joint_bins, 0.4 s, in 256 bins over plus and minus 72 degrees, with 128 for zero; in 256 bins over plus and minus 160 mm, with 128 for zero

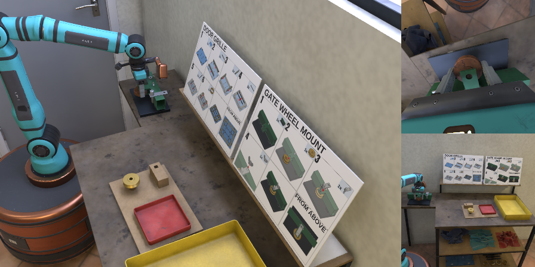R joints 18 -9 114 0 75 -14, 533 -152 69, 0 0 -100, 7 100 0, 60. Base. Camera 176 -1670 1123, 30 70 -65, 92 -39 0

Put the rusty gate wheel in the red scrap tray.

133 118 136 128 130 123 115 128 128 128
